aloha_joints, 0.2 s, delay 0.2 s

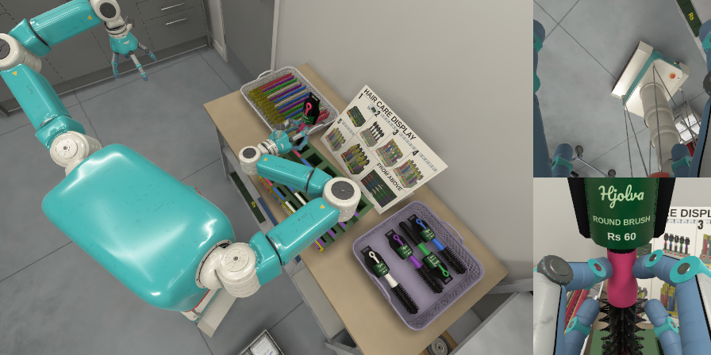R joints 83 42 -83 124 -1 -116 -122, 531 -171 290, 95 -31 -1, -22 -65 -72, 39, tips 0 -17 122, 18 0 122, 0 35 123, -35 0 122. L joints 109 96 -91 99 -67 98 8, 401 457 317, 1 -1 -100, 96 -30 1, 126, tips 0 73 123, 73 0 123, 0 -73 123, -73 0 123. Torso joints 439. Base. Camera -6 -357 981, 40 23 -89, 56 -83 4
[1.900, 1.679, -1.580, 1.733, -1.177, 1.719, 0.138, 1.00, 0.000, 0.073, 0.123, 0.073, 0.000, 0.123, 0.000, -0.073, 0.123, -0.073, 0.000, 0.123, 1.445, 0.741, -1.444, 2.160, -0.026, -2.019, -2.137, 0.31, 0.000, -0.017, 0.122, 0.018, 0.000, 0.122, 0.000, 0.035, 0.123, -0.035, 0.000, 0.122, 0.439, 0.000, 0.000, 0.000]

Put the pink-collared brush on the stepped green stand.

[1.900, 1.680, -1.580, 1.731, -1.177, 1.719, 0.136, 1.00, 0.000, 0.073, 0.123, 0.073, 0.000, 0.123, 0.000, -0.073, 0.123, -0.073, 0.000, 0.123, 1.440, 0.742, -1.465, 2.160, -0.046, -2.014, -2.138, 0.19, 0.000, -0.007, 0.118, 0.002, 0.000, 0.113, 0.002, 0.016, 0.117, -0.016, 0.000, 0.117, 0.439, 0.000, 0.000, 0.000]
